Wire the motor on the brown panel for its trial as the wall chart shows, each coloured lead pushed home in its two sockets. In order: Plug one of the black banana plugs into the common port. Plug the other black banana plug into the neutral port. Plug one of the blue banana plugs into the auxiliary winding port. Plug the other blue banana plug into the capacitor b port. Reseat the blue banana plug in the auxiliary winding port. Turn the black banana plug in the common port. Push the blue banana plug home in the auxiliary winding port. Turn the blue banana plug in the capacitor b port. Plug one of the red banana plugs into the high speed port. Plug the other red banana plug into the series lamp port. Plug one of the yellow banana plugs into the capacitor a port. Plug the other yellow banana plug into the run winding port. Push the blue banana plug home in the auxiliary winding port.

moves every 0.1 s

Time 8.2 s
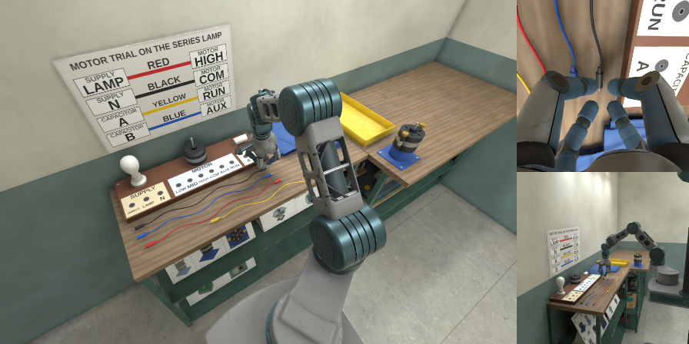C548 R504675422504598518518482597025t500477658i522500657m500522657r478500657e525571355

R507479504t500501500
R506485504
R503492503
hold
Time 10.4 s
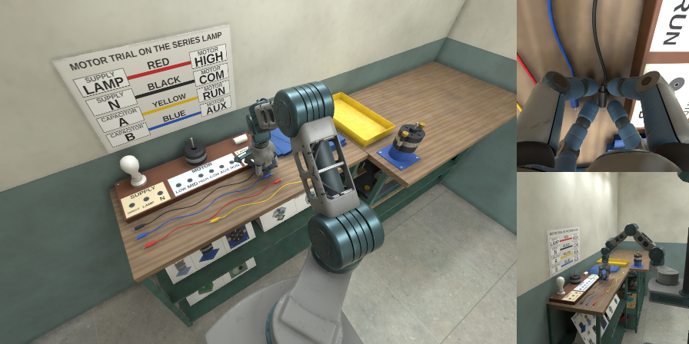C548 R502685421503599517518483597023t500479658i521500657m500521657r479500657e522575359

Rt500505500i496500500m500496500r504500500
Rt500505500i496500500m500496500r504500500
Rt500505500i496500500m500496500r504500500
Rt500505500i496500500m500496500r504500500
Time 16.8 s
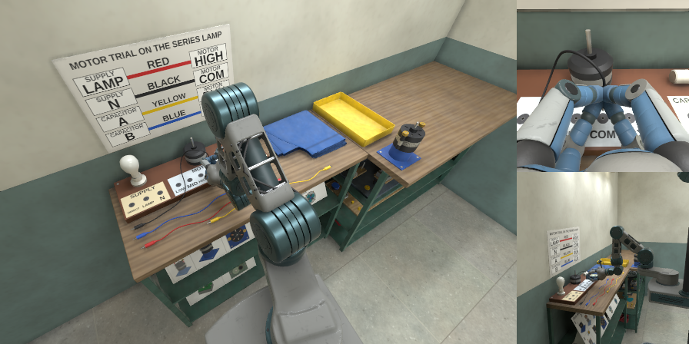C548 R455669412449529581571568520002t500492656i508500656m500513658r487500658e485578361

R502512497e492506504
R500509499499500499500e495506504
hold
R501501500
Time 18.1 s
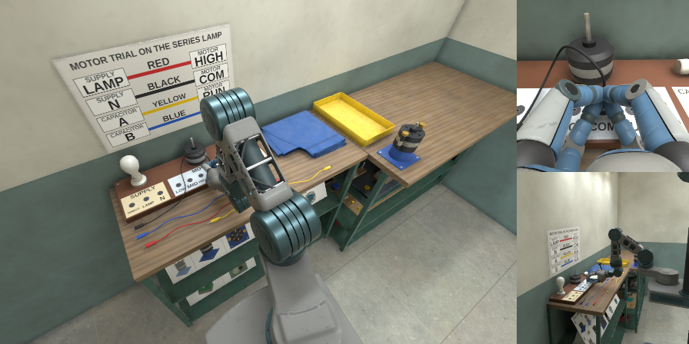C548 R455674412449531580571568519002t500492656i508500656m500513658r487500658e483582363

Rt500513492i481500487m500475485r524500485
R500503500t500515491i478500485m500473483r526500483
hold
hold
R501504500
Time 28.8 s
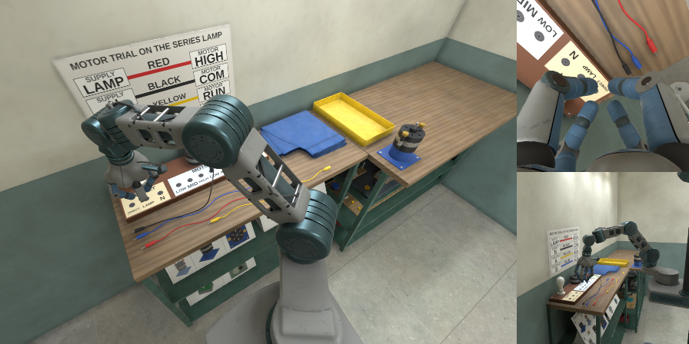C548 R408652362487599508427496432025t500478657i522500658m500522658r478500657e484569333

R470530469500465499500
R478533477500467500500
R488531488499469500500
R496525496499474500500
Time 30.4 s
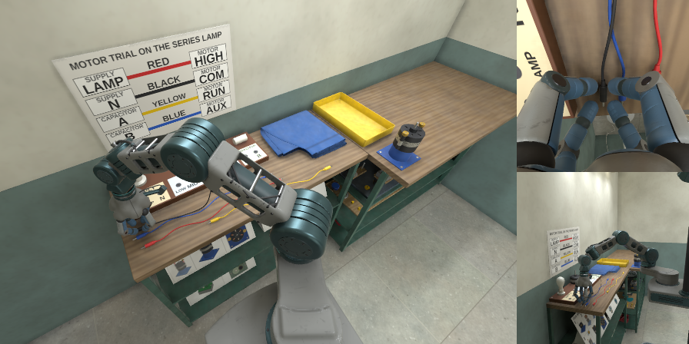C548 R402683354489599495469491405025t500478657i522500658m500522658r478500657e470584338

R500509500
R500505500
R500502500
hold
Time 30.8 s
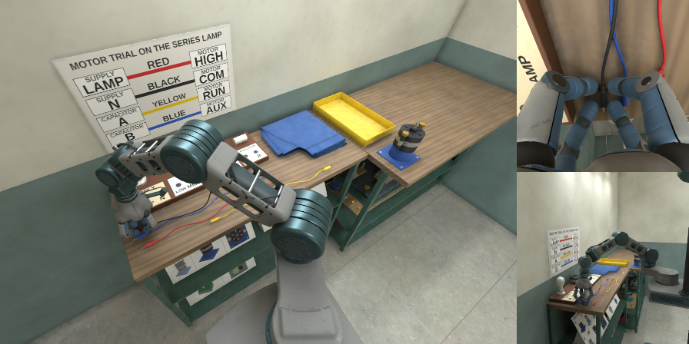C548 R402685354489599495469491405025t500478657i522500658m500522658r478500657e469586338

hold
hold
hold
Rt500505500i494500500m500494500r505500500
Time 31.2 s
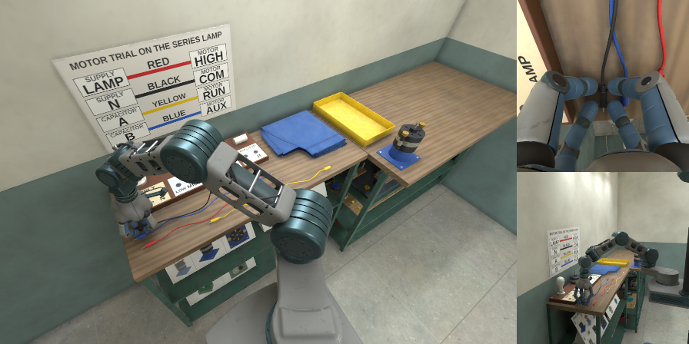C548 R402685354489599495469492405025t500478657i522500658m500522658r478500657e469586338

hold
Rt500505500i494500500m500494500r505500500
Rt500505500i494500500m500494500r505500500
Rt500505500i494500500m500494500r505500500
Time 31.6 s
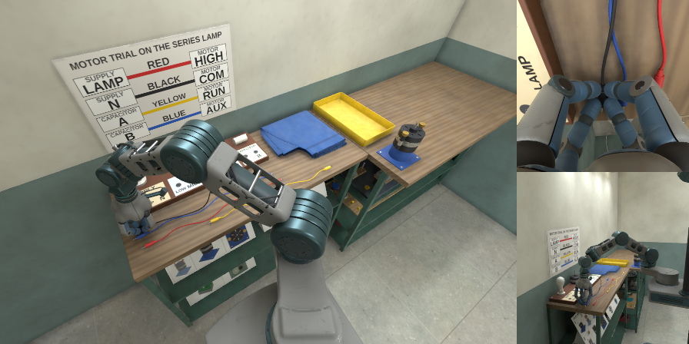C548 R402685354489599495469492405010t500485658i515500658m500514658r484500658e469586338

Rt500505500i494500499m500494499r505500500
Rt500502499i496500498m500496498r503500499
Rt500505497i491500495m500491495r508500496
Rm500492495r508500495
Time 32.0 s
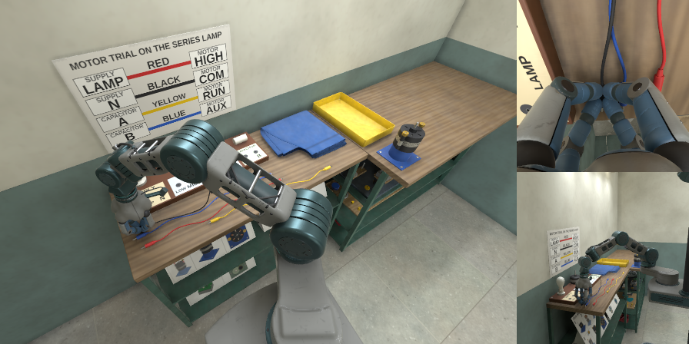C548 R402685354489599495469492405006t500487657i512500658m500512658r486500658e469586338

R500502499
Ri492500496m500492495r509500495
R500503499t500504497i491500495m500490494r510500494
hold
Rt500505498i490500495m500489495r511500494
Rt500505498i490500495m500488494r513500494
Rt500506498i489500494m500487493r514500493
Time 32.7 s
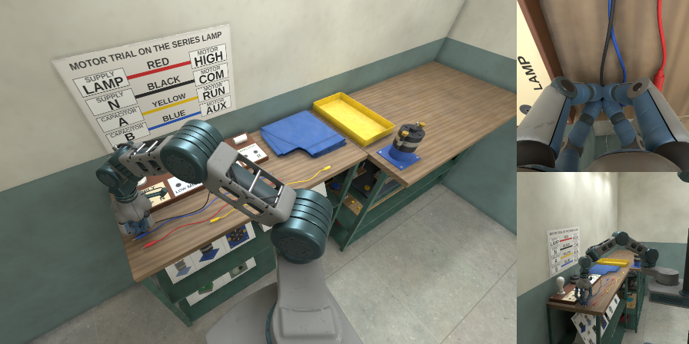C548 R402685354489599495469491405005t500488656i511500657m500512657r486500657e469586338

Rt500506497i487500493m499485492r515500492
Rr516500491
Rm499485492
R500501500t500508495i484500491m499481489r519500489
R500500500t500509495i483501490m499480488r520501488
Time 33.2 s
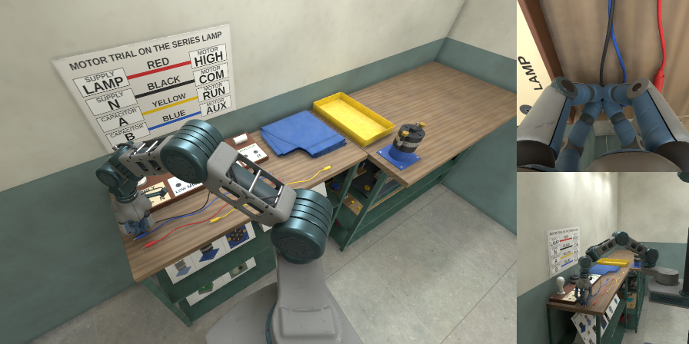C548 R402685354489599495469491405004t500489655i510500656m500512657r486500657e469586338

R500499500i483500489r518500489
Rt500507496i486500491m500483490r516500491
Rt500505497i489500494m500486492r513500493
hold
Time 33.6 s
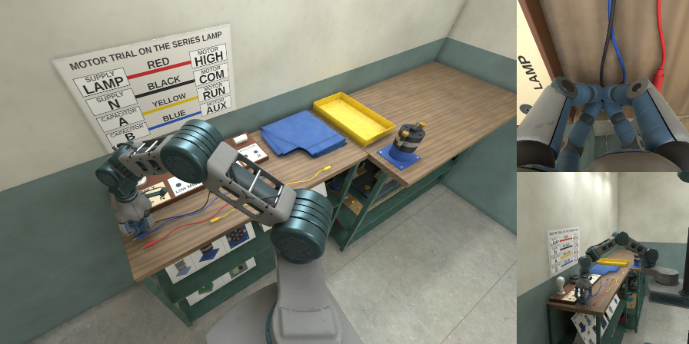C548 R402685354489599495469491405004t500489655i509500656m500512657r486500657e469585338

R500500500
R500502500
hold
R500502500t500506497i488500494m500485492r514500493
Rt500507496i487500492m500483490r516500491
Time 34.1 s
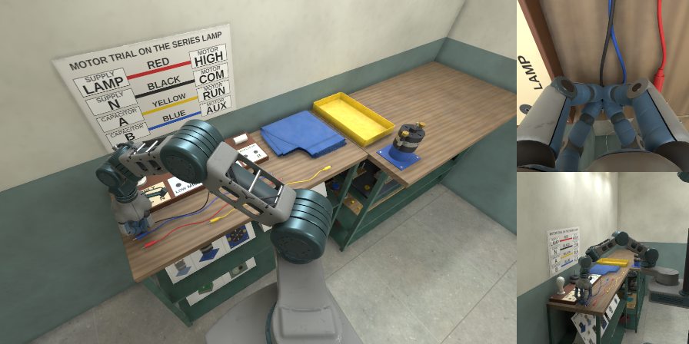C548 R402685354489599495469491405004t500489655i510500656m500512657r486500657e469586338

Rt500508496i485500491m500481489r518500490
Rt500509495i484500490m500480488r518500489
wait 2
R500499500t500512493i480500487m500476485r523500486
R500495501500500499500i479500486m500475484r524500485
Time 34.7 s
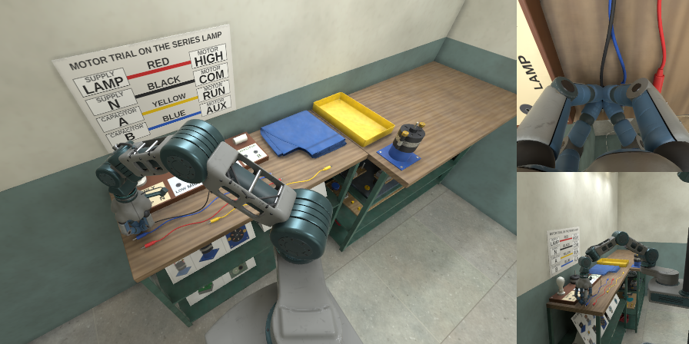C548 R402685354489599495469491405003t500490655i509500655m500512657r486500657e469585338

R500490501501498497500t500510495i483500489m500478487r520500488
R500487500503496496500t500507496i486500492m500482489r517500490
R501486500504493493500
R502486500505490491500
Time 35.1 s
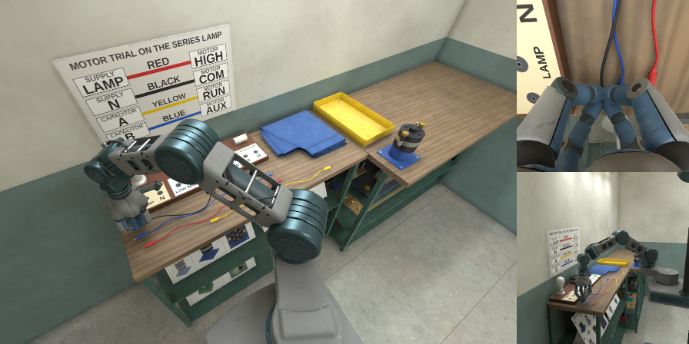C548 R403680354497600498476497403003t500490655i509500655m500512657r486500657e467584336

R502486502507489490500t500509495i484500490m500479488r519500489
R503486502508488489500t500510494i482500488m500477486r522500487
R504486501509487488500t500512493i479500487m500475484r524500485
R505486502510487489500
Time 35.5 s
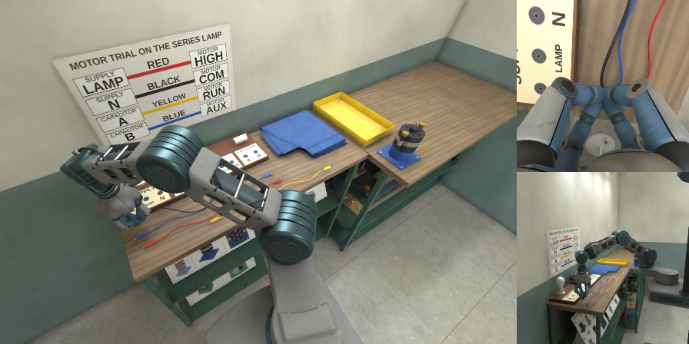C548 R404674355511599510495511401003t500491655i508500655m500512657r486500657e462583330

R506487502510486490500i480500487
R508488503510486490500
R508489504511486490500
R508489505512486491500
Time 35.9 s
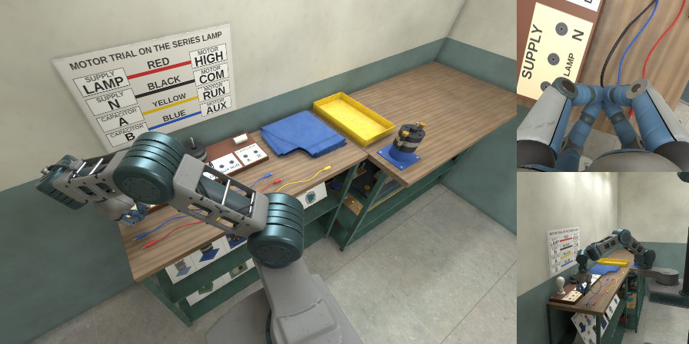C548 R408669357520594527517524404003t500491655i508500655m500512657r486500657e456580322

R509490506512486491500
R509491508513486492500
R509492508513486493500
R509493509513485494500
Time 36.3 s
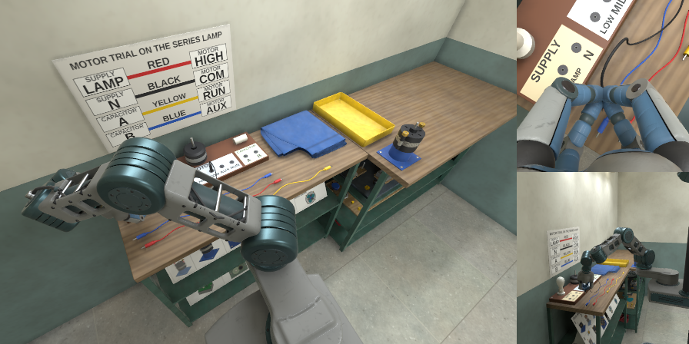C548 R411665361521586547538537415003t500491655i508500655m500512657r486500657e454578315

R509494510513485495500
R509495511512485495500
R508496512512485496500t500509495i483500490m500478487r521500488
R507498513512485497500t500507496i487500492m500482489r517500490e510500495
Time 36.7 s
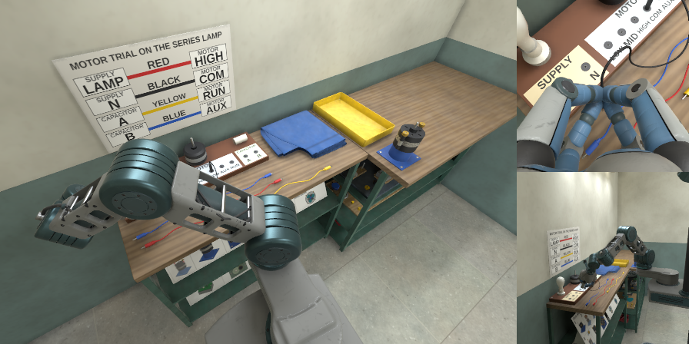C548 R414662367514575565558547434003t500491655i508500655m500512657r486500657e457575312

R506499513513485498500t500508495i484500490m500479487r519500488e511501495
R505500513513485499500t500507496i487500492m500481489r517500490e511501496
R503501514512485499500t500508495i484500490m500479487r519500488e509502498
R503502514512485500500t500510495i482500489m500477486r522500487
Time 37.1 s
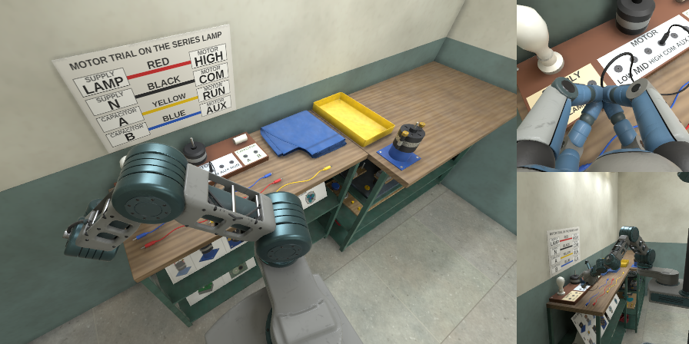C548 R415662373499562579571556457003t500491655i508500655m500512657r486500657e461576311

R501503514512484501500t500508495i484500490m500479487r519500488
R500504514511484501500t500510495i482500489m500477486r522500487
R499506514511484502500t500511493i480500487m500474484r524500485
R498507514511484503500
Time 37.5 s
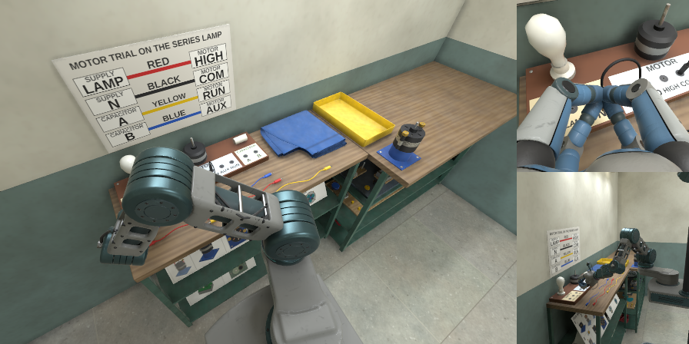C548 R415664379478547585576563485002t500491655i508500655m500512658r486500657e463579311

R497506512511483503500
R497506511510483504500
R498506509509485504500
R498506507508486504500
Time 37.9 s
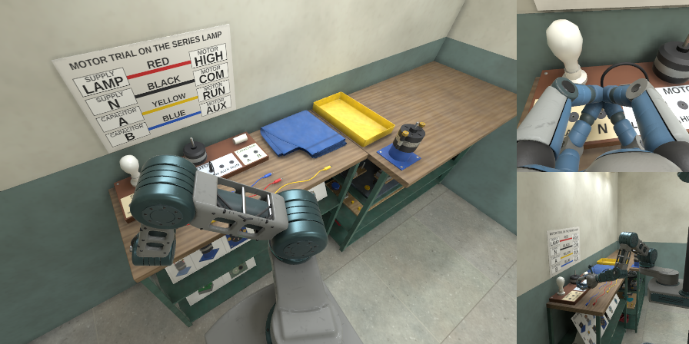C548 R413666383457534584574567511002t500491655i508500655m500512658r486500657e463585313

R499505505507489504500
R500505503505492503500
R500503502502495502500t500509495i483500489m500478486r521500487
Rt500507496i487500492m500481489r517500490
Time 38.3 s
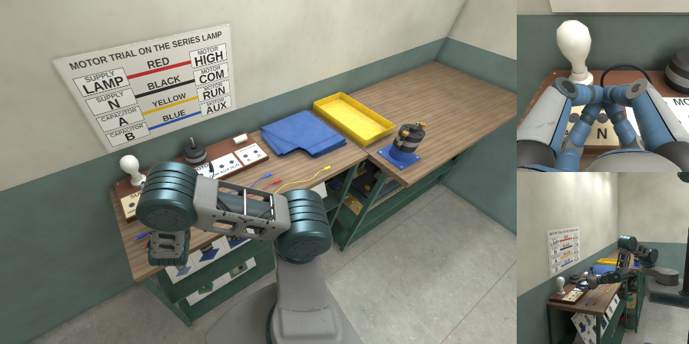C548 R412667384447527580569568523002t500491655i508500655m500512658r486500657e462591315

hold
R500500500
hold
R500506499499500499500
R500512499498500498500
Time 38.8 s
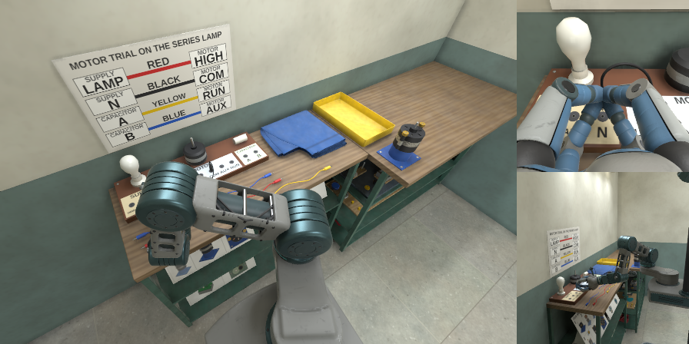C548 R412669384447529580570568522002t500491655i508500655m500512658r486500657e462591315

R500512499499500498500
R500509499
Re502503501
R500502500
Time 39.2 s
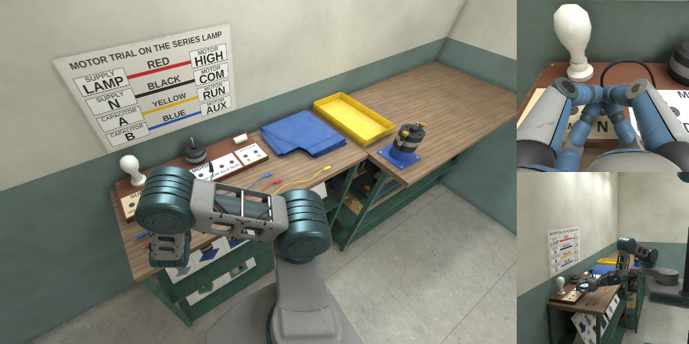C548 R412672384448530580571567522002t500491655i508500655m500512658r486500657e461594315

hold
hold
R499501501499500500500
R499503502
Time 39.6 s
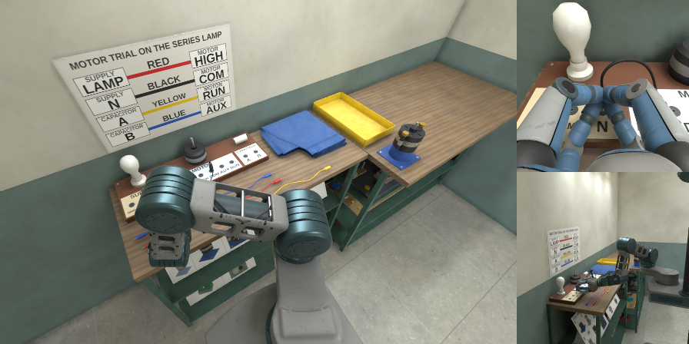C548 R412673384448530580571567521002t500491655i508500655m500512658r486500657e461594315

R499503502
R499503501
R500503500
R500503500
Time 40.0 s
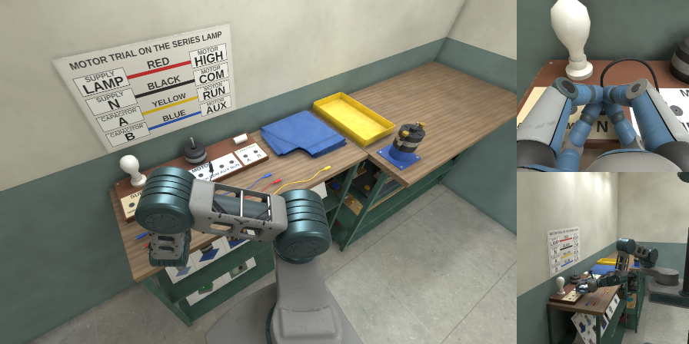C548 R412674385448530580571567521002t500491655i508500655m500512658r486500657e460595316

R500503500
Rt500508495i484500490m500479487r520500488
Rt500510494i482500488m500476485r522500486
Rt500512493i479500486m500474483r524500484
hold
R501503500
